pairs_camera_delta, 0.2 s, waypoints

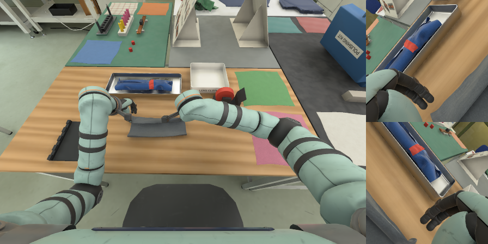R -9 -35 575, -2 51 86, -15 -85 50, 35, tips 13 15 105, 18 64 105, 4 64 105. L -215 -26 577, 1 59 81, -13 80 -58, 34, tips 13 -16 104, 18 -62 105, 3 -63 105. Base. Head 0 52. Camera 1350, 0 -51 -86

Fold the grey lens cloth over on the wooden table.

R: position x=-3 y=+3 z=+2 rotation rx=-0.6 ry=+3.8 rz=+4.4 grip=+1 thumb thumb_x=+0 thumb_y=+0 thumb_z=+0 index index_x=+0 index_y=+0 index_z=+0 middle middle_x=+0 middle_y=+0 middle_z=+0 | L: position x=+4 y=+4 z=+2 rotation rx=-0.8 ry=-3.2 rz=-3.6 grip=-1 thumb thumb_x=+0 thumb_y=+0 thumb_z=+0 index index_x=+0 index_y=+0 index_z=+0 middle middle_x=+0 middle_y=+0 middle_z=+0 | base forward=+0 left=+0 turn_left=+0.0
